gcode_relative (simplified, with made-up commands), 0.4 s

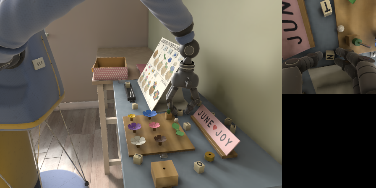R 759 -91 831, -5 2 -100, -100 6 5, 32, tips 0 -28 177, 15 27 178, -15 26 178. Camera 590 -907 1235, -1 93 -38, 100 1 0

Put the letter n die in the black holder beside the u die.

G91 G1 X0.0 Y0.0 Z0.0 A0.0 B0.0 C0.0 S17.8
M100 (thumb) 0.0 8.9 0.0
M100 (index) 0.0 -7.5 -0.3
M100 (middle) 0.0 -7.7 0.2
